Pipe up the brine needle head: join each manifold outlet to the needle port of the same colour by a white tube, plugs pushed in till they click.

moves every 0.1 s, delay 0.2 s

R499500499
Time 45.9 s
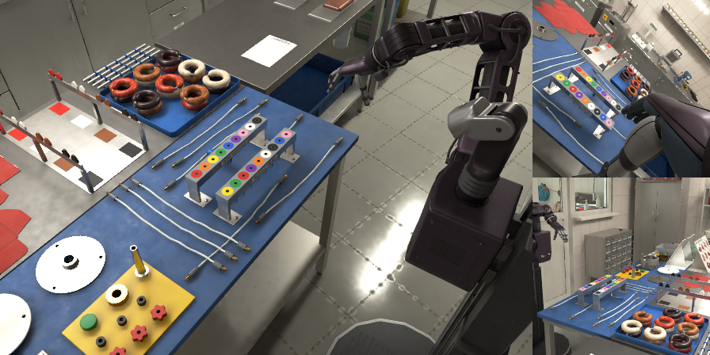C546 R551674487500600500416500554081t513490603i518589604m503590605r489590602l476588586e636636494

hold
Ri501500500r500491501l500498501
Rm501500500r500464495l502480506
Ri502500500m502500500r502447473l505455497
Rr502457456l506449473
Rl503469461
Rr501497482l502490471
Rl500500487
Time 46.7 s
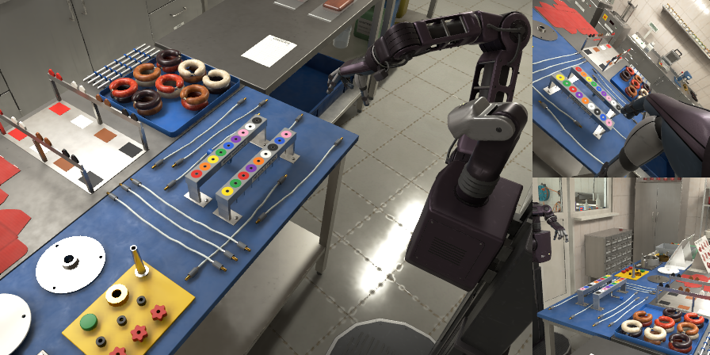C546 R551675487500600500416500554081t513490603i520589604m505590605r491536577l481542582e636636494

Rr500501496l501500495
R500497499
R500491499r500500498e501492500
R500482499r500500499e501483500
R499474498e500476500
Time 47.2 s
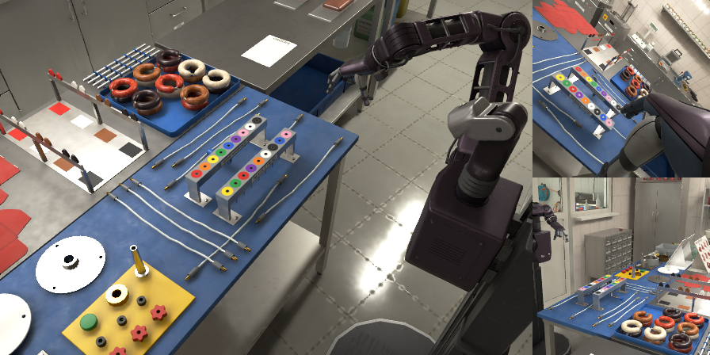C546 R551674487500600500416500554081t513489603i520589604m505590605r492534557l482533551e636636494

R499471498e500475499
R499472499e500476500
R500474499e501476500
R500477499e501477501
R500479499e501477501
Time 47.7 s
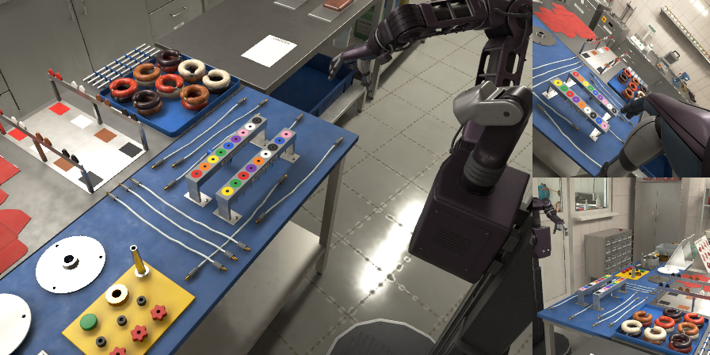C546 R551663487500600500416500554081t513489603i520589604m505590605r492534556l482533550e636626494

R499483499e500478502
R499490498e500486502
hold
hold
hold
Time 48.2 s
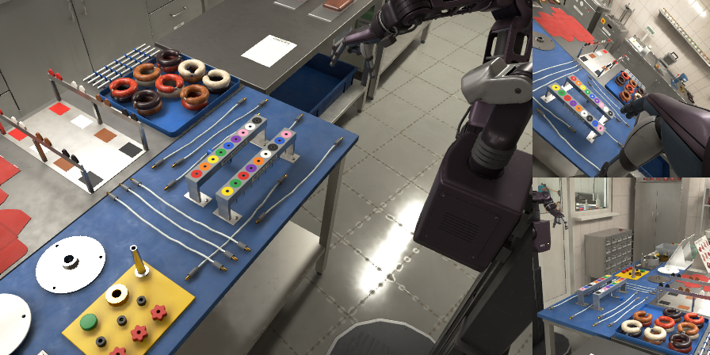C546 R551654487500600500416500554081t513489603i520589604m505590605r492534556l482533550e636616494

hold
hold
R500501500499502502500t500510501i500487501m500489500
R500503501497504504500t500512501i500485501m500488500
R501506503493507507500t500514501i500487500m500488500
R501508505490510511500t500512500i500489500m500488500
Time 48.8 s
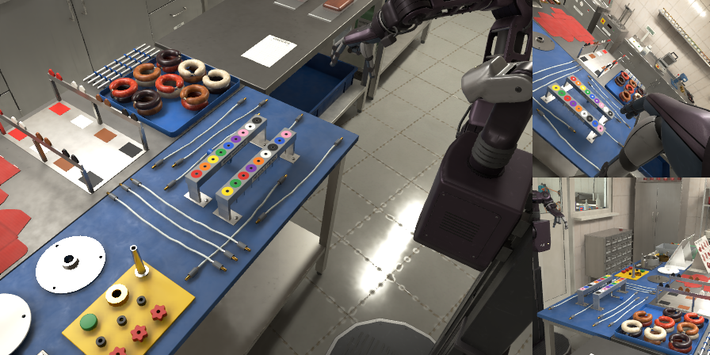C546 R551654487499600499416500554081t513492604i520585605m505587605r492534556l482533550e636616495

R502510506489512514500t500512500i500488500m500488500
R502510505489512514500t500512500i500488500m500488500
R502508503492509511500t500510500i500495500m500490500
R500505502495506508500t500503500i500496500m500495500
R499503500t500503500m500496500
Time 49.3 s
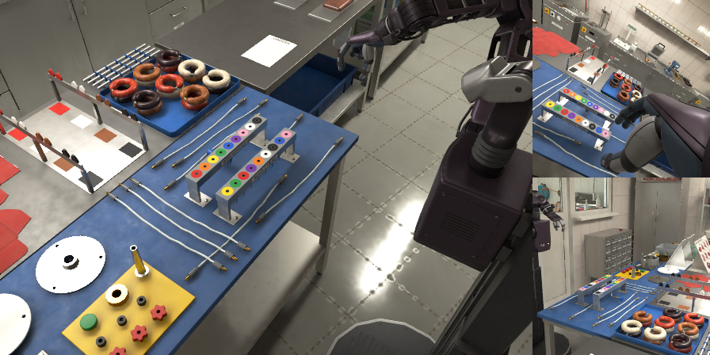C546 R551658490481597486426495567040t513512605i520563605m505567605r492534556l482533550e642622499

R499501499499501501500t500503499i500496499m500497499
Rt501515497i499492499m500492498r500500498l500500498
Rt500504499i500498499m500498499r500500499l500500499
Rt500498501i500503501m500502501l500500501
Rr500500501l500500501
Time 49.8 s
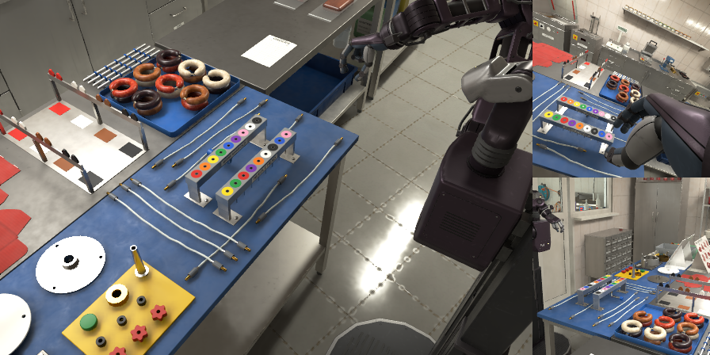C546 R551659490473595482430493571023t513521604i520557605m505558604r492534555l482533550e645625500

hold
Ri500501500
R499499498
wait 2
R499500499
hold
B503502501
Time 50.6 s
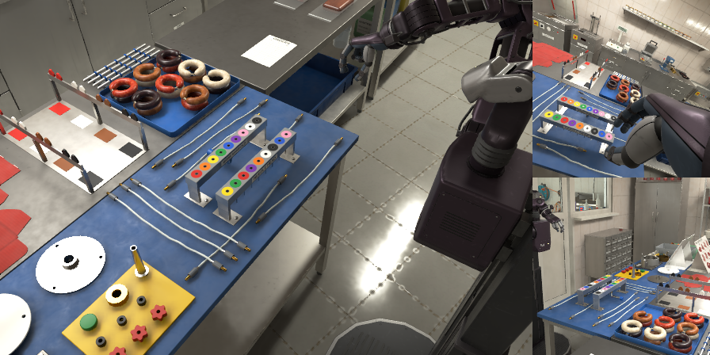C546 R551659490473595483430493571028t513519605i520560606m505559605r492534556l482533550e645625500

B511506504
B522514508
B534521512
B543527516
B551532518
B555535520
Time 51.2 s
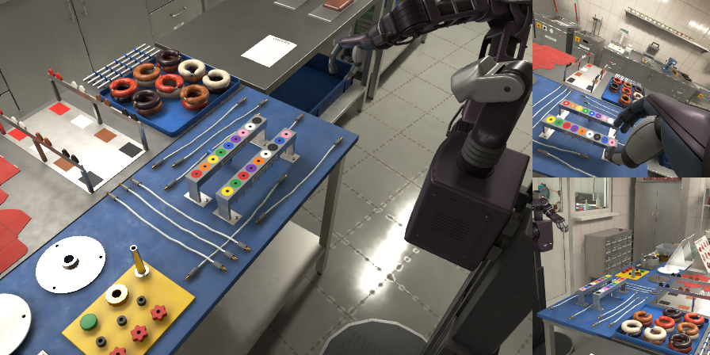C546 R542659489473595482429493570028t513519605i520560606m505559605r492534556l482533550e633624501

B555535520
B552533520
B549531518
B542526515
B532520512
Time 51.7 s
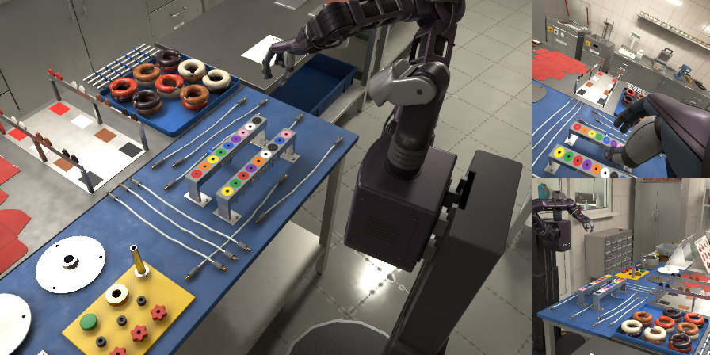C546 R502659483475595480424494565028t513519605i520560606m505559605r492534556l482533550e594625502

B520513508
B509506503
hold
hold
hold
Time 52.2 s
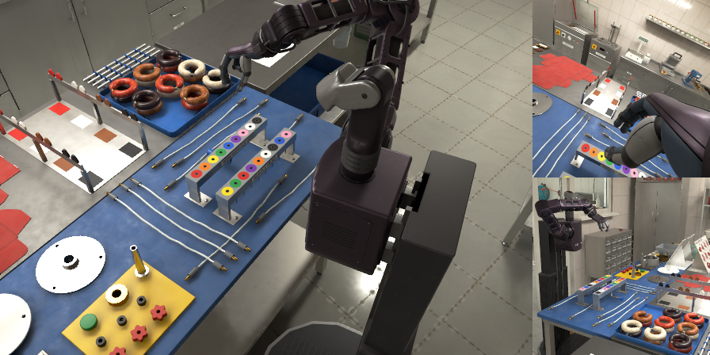C546 R481659479476595479422494562028t513519605i520560606m505560605r492534556l482533550e574625501

hold
hold
hold
hold
hold
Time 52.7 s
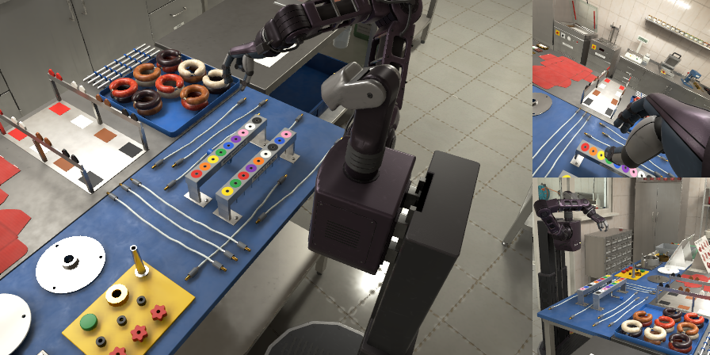C546 R482659479476595479422494562028t513519605i520560606m505560605r492534556l482533550e573625501

hold
R500500498497501500500
R501501497492503500500
R502501496485506501500e507505502
R503501495478509502500e510507502
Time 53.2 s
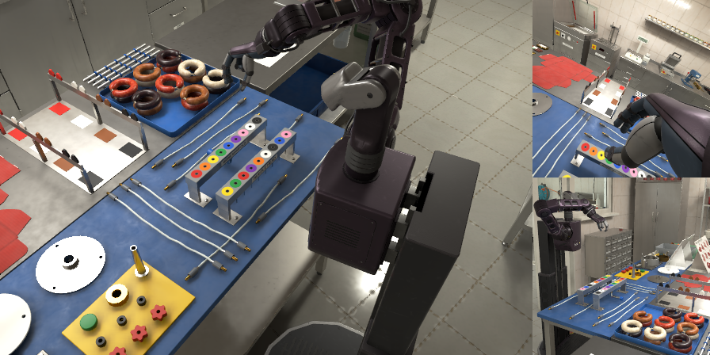C546 R482659479476595478422494562028t513519605i520560606m505560605r492534556l482533550e574625501

R503500494471511502500e513509503
R503498494464513502500e514513505
R502494494458516502500e516516506
R501488495451519503500e517519506
R499483498445521503500e518522507
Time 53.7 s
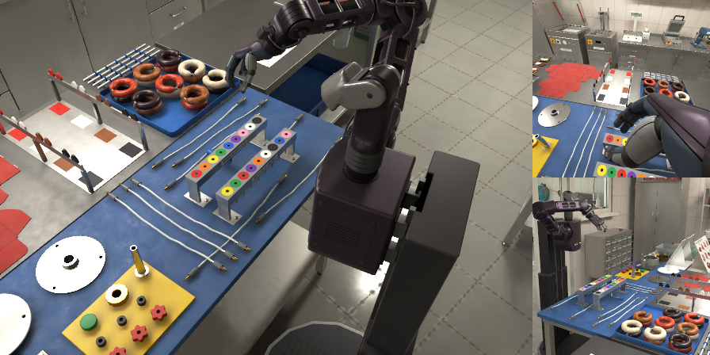C546 R483659476468580449432518571028t513519605i520560606m505560605r492534556l482533550e578629502

R498477504439522503500e517525508
R496473512434523502500e516528509
R494471522428524501500e515531509
R493471534423524499500e512533509
R492475546419523498500e509537510
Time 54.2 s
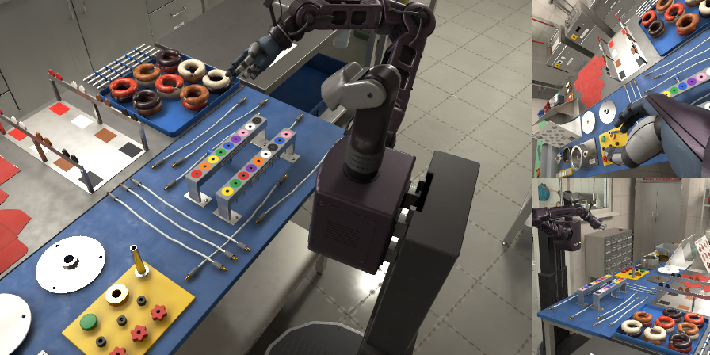C546 R482648476441510420452575545028t513519605i520560606m505560605r492534556l482533550e586639505

R491483559413522497500e506538510
R489498571408521495500
R485519581402520494500
R479542582401519493500
R470563571406516491500
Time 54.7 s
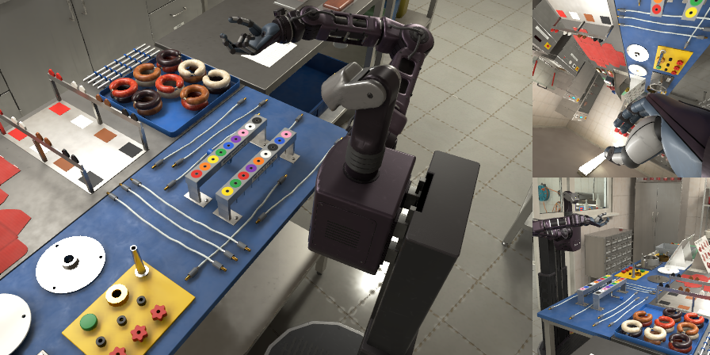C546 R478636503419442492455571446028t513519605i520560606m505560605r492534556l482533550e590655510

R461577553413514489500
R453584531422513486500e456539513
R447583508430512483500e450531510
R447578489439511482500e446521507
R450571474447510480500e444513504
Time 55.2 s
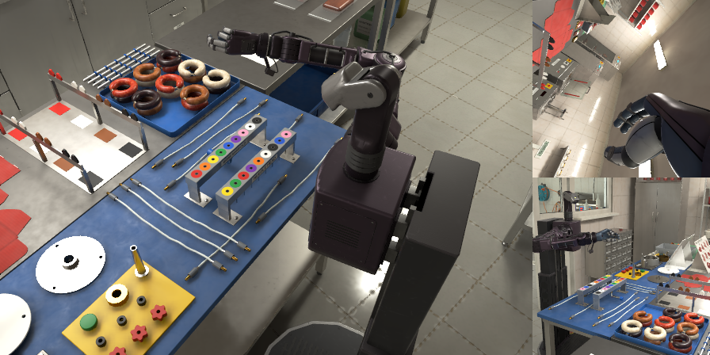C546 R464668536423512563437465430028t513519605i520560606m505560605r492534556l482533550e577678516

R456561466455510479500e446501502
R463552461462511477500e445495499
R471542462470512477500e451488497
R479533464477512478500e454487494
R486524470484513481500e461484493
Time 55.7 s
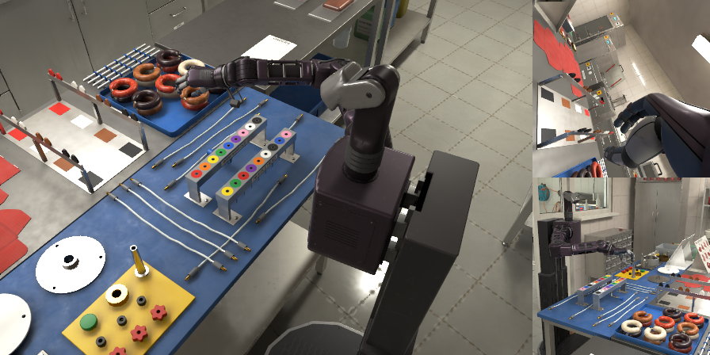C546 R442703524450580534414452484028t513519605i520560606m505560605r492534556l482533550e550683518

R492517476489513483500e468481493
R495512482492512485500e474484493
R497508487495510488500
R499504490497508491500e483487495
R500503493499506494500e489489496
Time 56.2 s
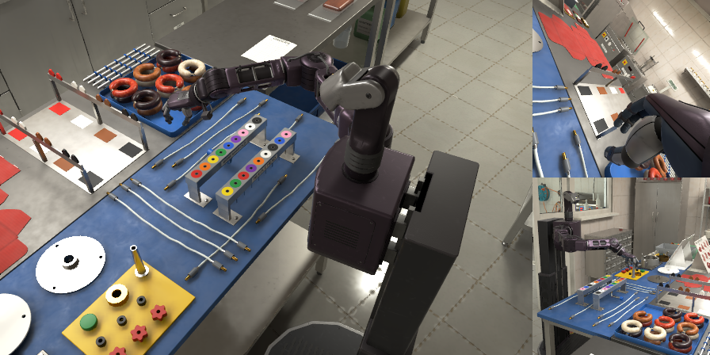C546 R436716511483597516403481514028t513519605i520560606m505560605r492534556l482533550e532676515

Re495493498
hold
hold
R501499499500500500500
hold
R500503498499501500500
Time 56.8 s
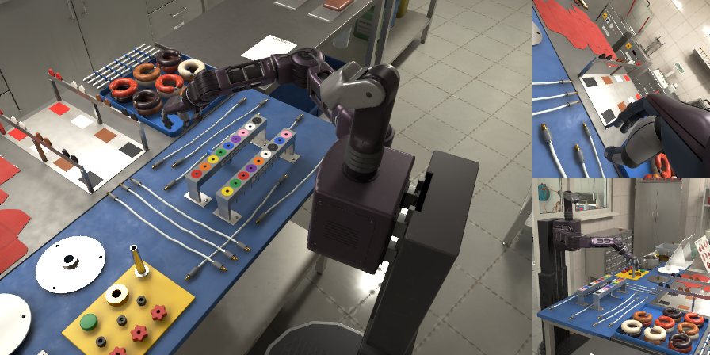C546 R436718508493599514403490522028t513519605i520560606m505560605r492534556l482533550e527672513

R498510496497503500500
R496522494493507500500
R495533492490511500500
R493547491486515501500
R491557489483518503500e488531491
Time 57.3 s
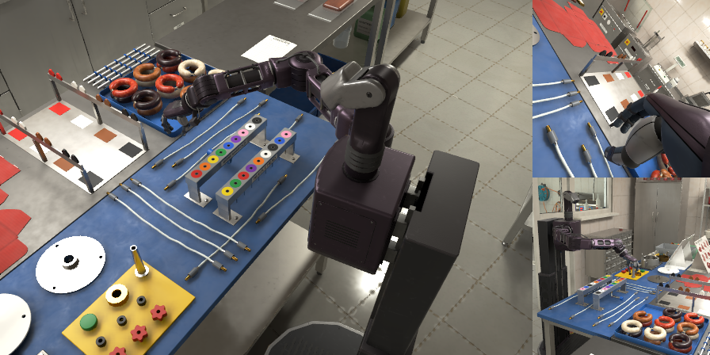C546 R435723507494599508405492529028t513519605i520560606m505560605r492534556l482533550e526674513

R492559488483518504500e489532490
R493552489485517504500
R496538491489513504500
R497526493492509503500
R498514496496505502500
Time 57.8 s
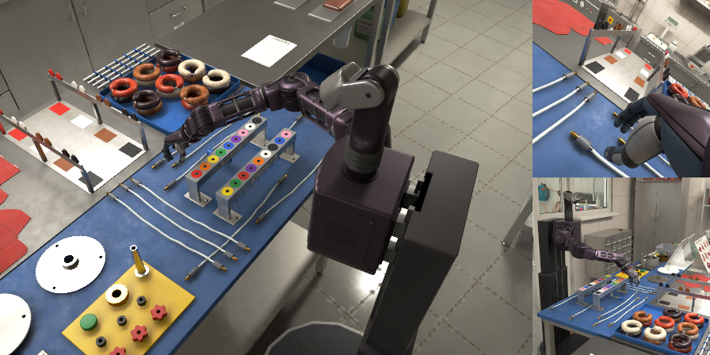C546 R431748502489598485416499555028t513519605i520560606m505560605r492534556l482533550e521688508

hold
hold
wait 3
R501499498
R502498498
hold
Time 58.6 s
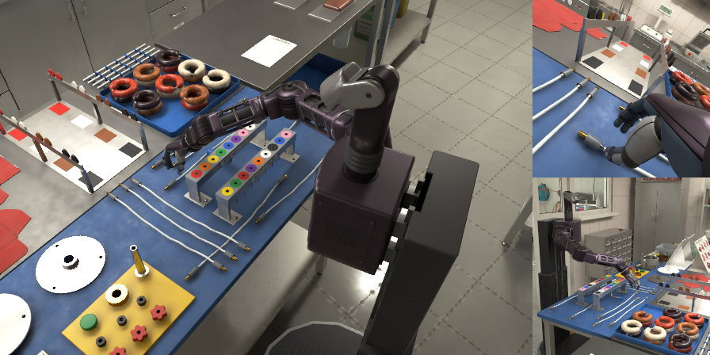C546 R430754501486597480420501560028t513519605i520560606m505560605r492534556l482533550e520693506

hold
hold
R498504496
R495509492
R492517488500501501500
R490520486500502501500
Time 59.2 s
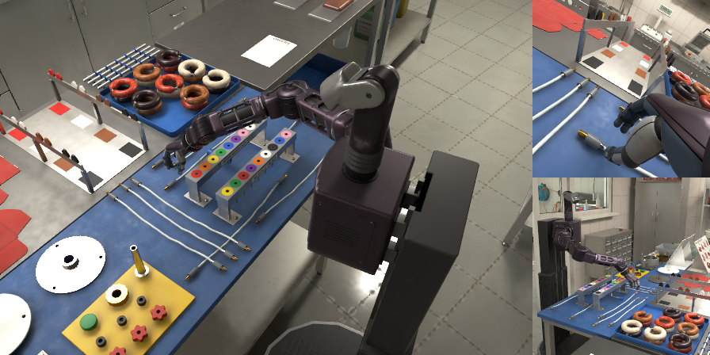C546 R430754500486597481420500560028t513519605i520560606m505560605r492534556l482533550e520693506

R493522489
R496519494
R500515498
R501510499
R501505498
